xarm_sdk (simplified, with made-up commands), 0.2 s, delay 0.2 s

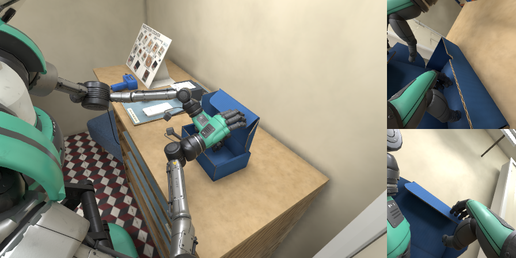R 598 -62 967, 92 -1 -39, 39 0 92, 58, tips 14 14 124, 22 87 124, 4 89 125, -12 84 121, -27 83 109. L 591 36 817, 36 -1 -93, -6 100 -4, 67, tips 11 -6 124, 19 -88 126, 4 -89 125, -13 -90 122, -27 -90 109. Base. Camera 179 -435 1366, 45 65 -61, 85 -52 7
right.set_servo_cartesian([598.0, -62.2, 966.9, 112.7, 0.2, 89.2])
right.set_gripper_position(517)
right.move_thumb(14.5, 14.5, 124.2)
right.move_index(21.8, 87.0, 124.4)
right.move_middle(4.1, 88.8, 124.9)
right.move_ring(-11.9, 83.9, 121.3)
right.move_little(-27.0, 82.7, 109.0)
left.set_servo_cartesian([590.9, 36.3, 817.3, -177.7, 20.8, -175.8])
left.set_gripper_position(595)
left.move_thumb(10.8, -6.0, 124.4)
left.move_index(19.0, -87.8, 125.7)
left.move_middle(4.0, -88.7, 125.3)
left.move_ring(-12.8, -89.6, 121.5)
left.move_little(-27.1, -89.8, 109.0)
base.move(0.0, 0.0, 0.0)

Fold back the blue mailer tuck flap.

right.set_servo_cartesian([600.8, -62.8, 985.4, 99.3, 0.1, 88.9])
right.set_gripper_position(415)
right.move_thumb(14.5, 14.1, 124.2)
right.move_index(21.2, 79.8, 125.2)
right.move_middle(4.1, 71.8, 124.3)
right.move_ring(-12.0, 81.1, 121.4)
right.move_little(-27.2, 82.9, 108.9)
left.set_servo_cartesian([592.2, 39.1, 800.7, -178.2, 19.7, -175.9])
left.set_gripper_position(603)
left.move_thumb(14.6, -5.7, 124.8)
left.move_index(20.6, -88.0, 125.4)
left.move_middle(4.0, -88.9, 125.3)
left.move_ring(-12.8, -89.2, 121.5)
left.move_little(-27.8, -92.1, 108.0)
base.move(0.1, -0.1, 0.0)
